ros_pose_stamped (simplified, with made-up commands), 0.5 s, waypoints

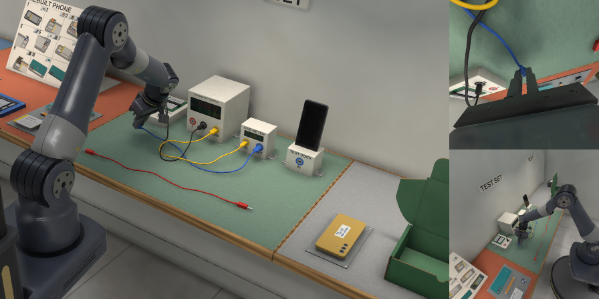R 585 64 53, 16 48 -87, -96 29 -1, 12. Base. Camera -783 -755 910, 80 31 -51, 39 -92 7
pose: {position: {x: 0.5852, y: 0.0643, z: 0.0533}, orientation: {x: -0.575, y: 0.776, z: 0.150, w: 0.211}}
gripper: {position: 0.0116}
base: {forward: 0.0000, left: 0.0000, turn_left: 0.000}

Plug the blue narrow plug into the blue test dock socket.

pose: {position: {x: 0.4914, y: -0.0054, z: 0.0545}, orientation: {x: -0.469, y: 0.845, z: 0.123, w: 0.227}}
gripper: {position: 0.0000}
base: {forward: 0.0004, left: -0.0001, turn_left: 0.001}
